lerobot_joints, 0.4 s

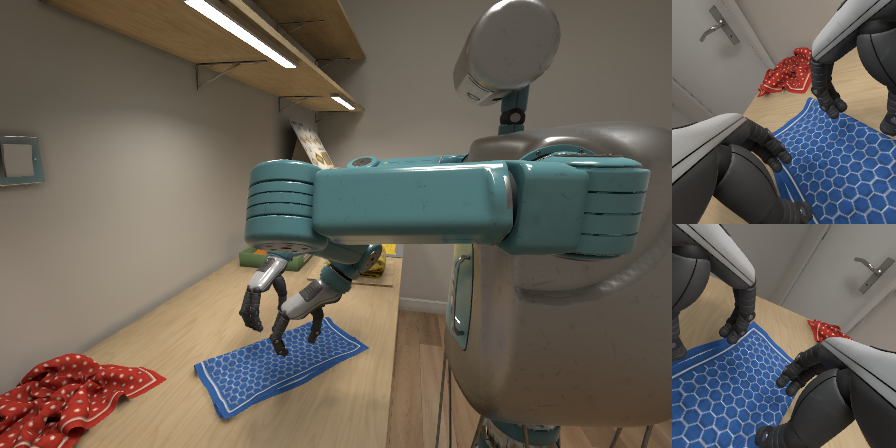R joints 97 24 -113 84 107 -29 -9, 526 -13 848, -13 11 -99, 49 87 3, 48, tips 15 15 124, 21 78 125, 4 78 125. L joints 99 9 -116 114 53 -97 158, 440 53 848, 13 -11 -99, -73 -69 -2, 47, tips 15 -16 124, 21 -78 125, 4 -78 125. Torso joints 269. Base. Camera 251 617 1220, 19 -96 -22, -98 -20 1
{"right_j1.pos": 97.1, "right_j2.pos": 24.1, "right_j3.pos": -112.6, "right_j4.pos": 84.1, "right_j5.pos": 107.1, "right_j6.pos": -28.5, "right_j7.pos": -9.1, "right_grip.pos": 50, "right_thumb_x.pos": 14.7, "right_thumb_y.pos": 15.2, "right_thumb_z.pos": 124.1, "right_index_x.pos": 21.3, "right_index_y.pos": 77.9, "right_index_z.pos": 125.2, "right_middle_x.pos": 4.1, "right_middle_y.pos": 78.0, "right_middle_z.pos": 125.1, "left_j1.pos": 98.7, "left_j2.pos": 9.2, "left_j3.pos": -116.2, "left_j4.pos": 114.3, "left_j5.pos": 53.1, "left_j6.pos": -97.0, "left_j7.pos": 157.9, "left_grip.pos": 49, "left_thumb_x.pos": 14.6, "left_thumb_y.pos": -16.1, "left_thumb_z.pos": 124.2, "left_index_x.pos": 21.1, "left_index_y.pos": -78.1, "left_index_z.pos": 125.4, "left_middle_x.pos": 4.1, "left_middle_y.pos": -78.1, "left_middle_z.pos": 125.4, "t1.pos": 268.9, "forward.pos": 0.0, "left.pos": 0.0, "turn_left.pos": 0.0}

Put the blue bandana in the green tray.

{"right_j1.pos": 90.3, "right_j2.pos": 22.4, "right_j3.pos": -111.7, "right_j4.pos": 78.5, "right_j5.pos": 108.1, "right_j6.pos": -27.0, "right_j7.pos": -15.2, "right_grip.pos": 50, "right_thumb_x.pos": 14.8, "right_thumb_y.pos": 15.0, "right_thumb_z.pos": 124.1, "right_index_x.pos": 21.3, "right_index_y.pos": 78.1, "right_index_z.pos": 125.3, "right_middle_x.pos": 4.1, "right_middle_y.pos": 78.4, "right_middle_z.pos": 125.1, "left_j1.pos": 88.7, "left_j2.pos": 9.9, "left_j3.pos": -115.7, "left_j4.pos": 109.3, "left_j5.pos": 43.6, "left_j6.pos": -98.0, "left_j7.pos": 155.3, "left_grip.pos": 49, "left_thumb_x.pos": 14.8, "left_thumb_y.pos": -15.8, "left_thumb_z.pos": 124.2, "left_index_x.pos": 21.0, "left_index_y.pos": -77.7, "left_index_z.pos": 125.4, "left_middle_x.pos": 4.1, "left_middle_y.pos": -78.1, "left_middle_z.pos": 125.4, "t1.pos": 269.4, "forward.pos": 0.0, "left.pos": -0.1, "turn_left.pos": 0.0}
